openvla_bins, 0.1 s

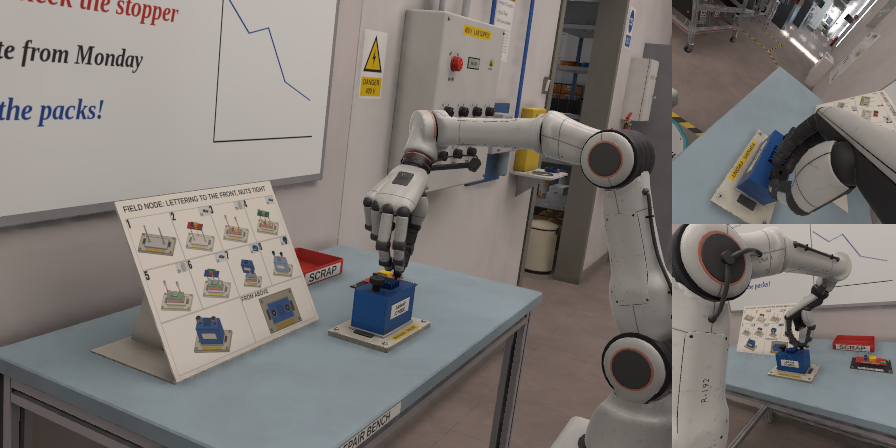R 126 75 1524, -10 97 21, -49 14 -86, 19, tips 22 45 176, 34 87 178, 9 85 178, -14 61 79, -31 60 72. Base. Camera 513, 10 -97 -21

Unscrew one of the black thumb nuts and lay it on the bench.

130 125 130 127 137 130 8 128 128 128 128 128 128 128 128 128 128 128 128 128 128 128 128 128 128
